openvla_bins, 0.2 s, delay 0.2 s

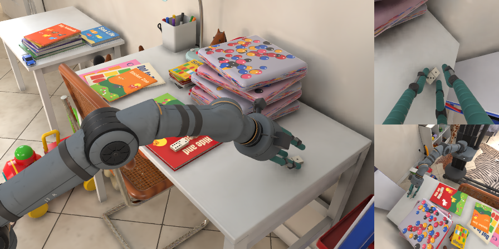R 277 80 918, 68 30 67, 57 -79 -23, 43. Base. Camera 653, 0 -79 -61

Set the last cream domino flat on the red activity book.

129 130 130 128 128 129 8 128 128 128
